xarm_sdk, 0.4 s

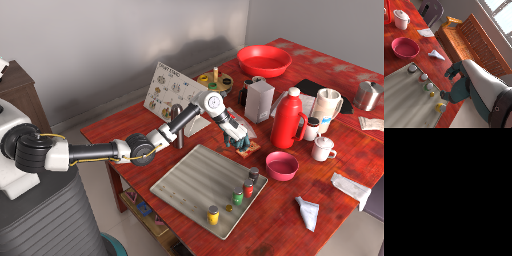R 594 -547 320, -1 0 -100, 31 -95 0, 39, tips 15 20 124, 24 74 125, 6 73 125, -10 40 66, -21 39 59. Base. Camera -176 -959 1124, 60 49 -64, 63 -77 0
arm.set_servo_cartesian([593.9, -546.8, 319.9, -179.7, 0.3, 18.3])
arm.set_gripper_position(345)
arm.move_thumb(15.0, 19.7, 124.3)
arm.move_index(23.9, 73.8, 125.4)
arm.move_middle(6.4, 73.4, 125.2)
arm.move_ring(-9.6, 40.0, 65.7)
arm.move_little(-21.5, 38.9, 59.3)
base.move(0.0, 0.0, 0.0)

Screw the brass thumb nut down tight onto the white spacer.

arm.set_servo_cartesian([537.8, -571.2, 258.8, -179.7, 0.2, 23.0])
arm.set_gripper_position(342)
arm.move_thumb(14.4, 19.5, 124.3)
arm.move_index(23.8, 74.7, 125.2)
arm.move_middle(6.4, 73.5, 125.1)
arm.move_ring(-9.6, 39.8, 65.0)
arm.move_little(-21.3, 39.0, 59.0)
base.move(0.1, -0.1, 0.0)
